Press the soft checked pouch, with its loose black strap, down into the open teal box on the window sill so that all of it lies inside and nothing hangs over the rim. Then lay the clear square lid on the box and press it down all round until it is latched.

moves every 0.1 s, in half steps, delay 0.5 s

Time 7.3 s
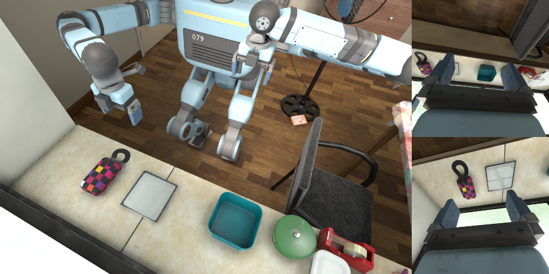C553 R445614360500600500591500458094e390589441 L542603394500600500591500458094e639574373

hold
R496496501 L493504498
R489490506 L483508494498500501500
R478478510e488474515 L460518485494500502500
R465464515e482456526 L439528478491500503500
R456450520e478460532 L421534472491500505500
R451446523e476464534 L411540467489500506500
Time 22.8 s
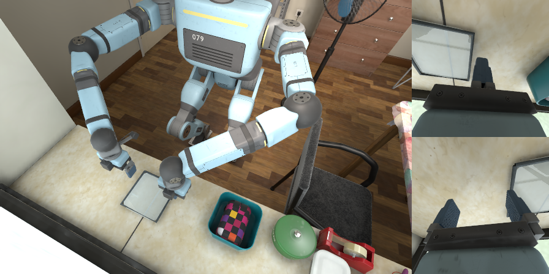C553 R428679350500600500591500458094e390611441 L482678326497600501591503458000e573601356

R501532497 L497532499
R503540497 L496542500
R504536499 L496536501
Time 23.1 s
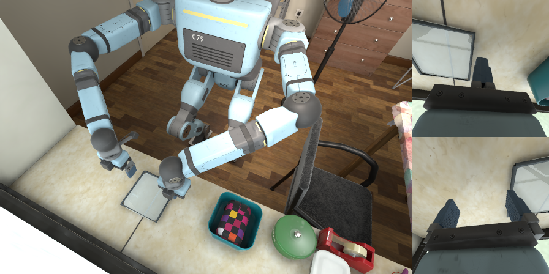C553 R428678350500600500591500458094e390611441 L482678326497600501591504458000e573601356

R502524499 L499524503
R502514499 L498514501
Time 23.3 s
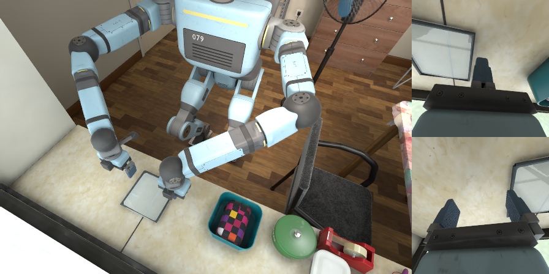C553 R428679350500600500591500458094e390612441 L482679326497600501591504458000e573602356

R504512499 L496512501
R508510497 L492508503
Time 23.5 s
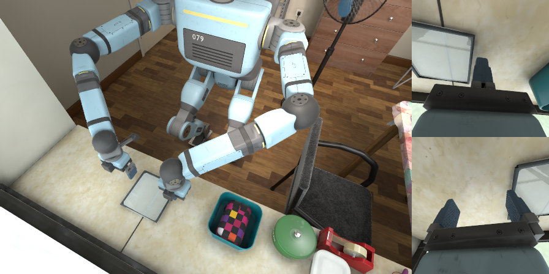C553 R428682350500600500591500458094e391613440 L481682326497600501591503458000e572604356

R511504496 L489504504
R512504493 L486504507
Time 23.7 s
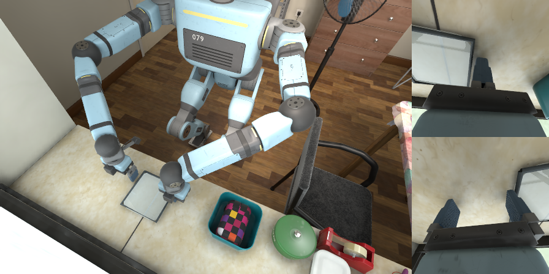C553 R428687350500600500591500458094e392616440 L481687326497600501591504458000e571606356

R512504493 L486504507
R512504493 L486504507
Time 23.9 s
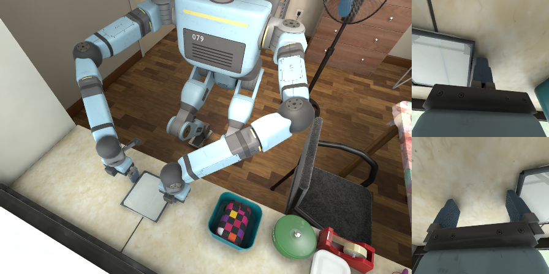C553 R428688350500600500591500458094e392616440 L481688326497600501591504458000e571607357

hold
hold
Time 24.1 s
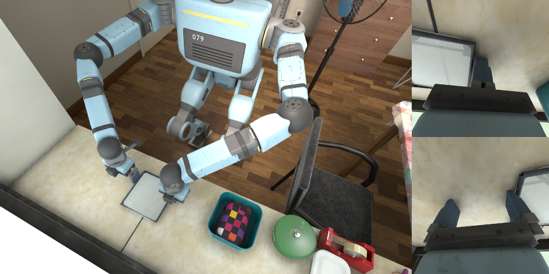C553 R429689350500600500591500458093e393617439 L480689326497600501591503458000e570608357

R511498496 L488498507
R511490496 L488488507
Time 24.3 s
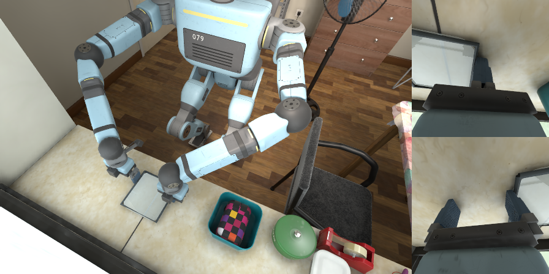C553 R430689349500600500591500458092e393617439 L479689326497600501591503458000e569608357

R513472495 L488472507
R514454497 L490454508
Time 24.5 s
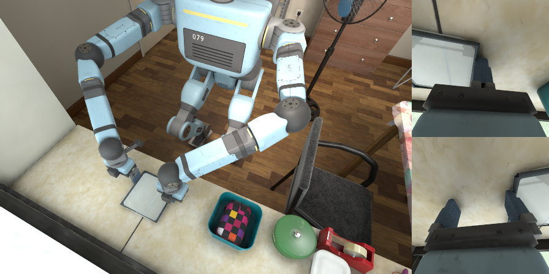C553 R430689349500600500591500458090e394617438 L479689326498600501591502458000e569608357

R514442497 L490444508
R513438495 L489438506e506464500
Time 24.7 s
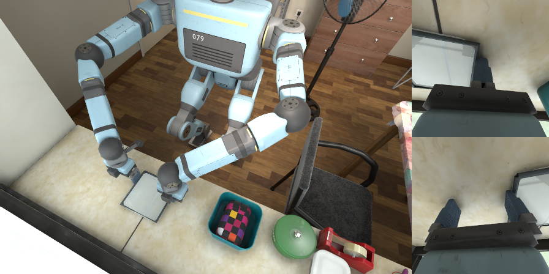C553 R430689349500600500591500458090e394617438 L479689326498600500591502458000e569608357

R517438494 L494438507e508464499
R521440494 L498440505e513466500
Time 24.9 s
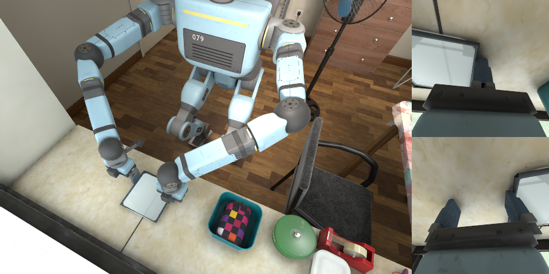C553 R430688349499600501591501458090e394617438 L479688326498600501591502458000e569607357

R525448493 L501448504
R524458491 L501458504
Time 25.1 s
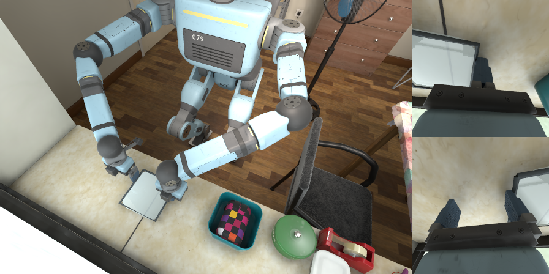C553 R430684349499600501591501458090e393614439 L479684326498600500591502458000e569605357

R523470492 L499470503
R521480494 L497480503
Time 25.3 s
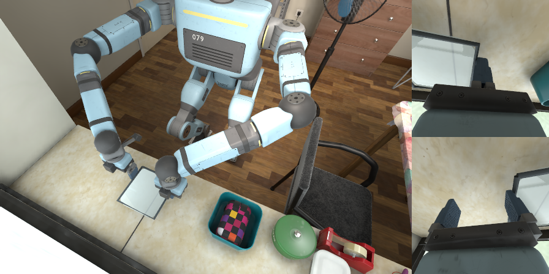C553 R430678349498600501591502458090e392611439 L479678326498600500591502458000e570601357

R518488496
hold
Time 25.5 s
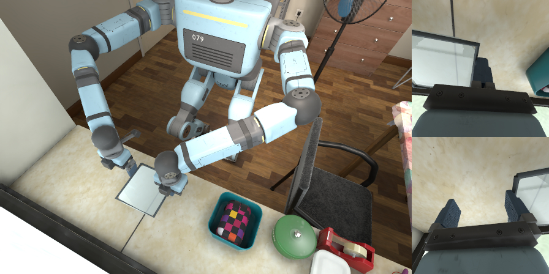C553 R431671349499600501591502458090e392608439 L480671326498600500591502458000e572597356

hold
hold
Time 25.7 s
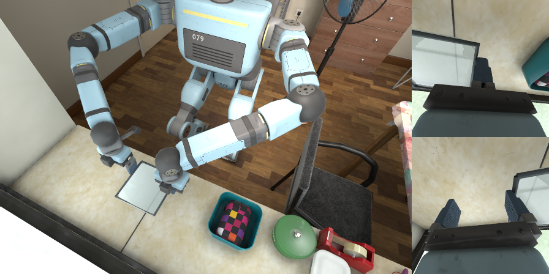C553 R432667348498600501591502458090e393606438 L481667326498600500591502458000e574595356

R521498494 L498498505
R531498491498498494500 L507498502
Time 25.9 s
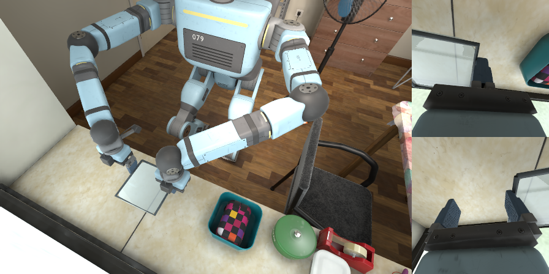C553 R433665348498600501590502457090e393605438 L482665325498600500591502458000e575594356

R546498485497498492500 L522498496
R561500480495500491500 L535498491
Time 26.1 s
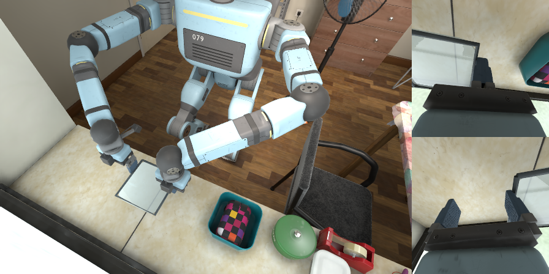C553 R433665348498600501591502457090e393605438 L482665325498600501591502458000e575594356

R575502477494500489500 L550498486
R586502472493498488500 L560498482
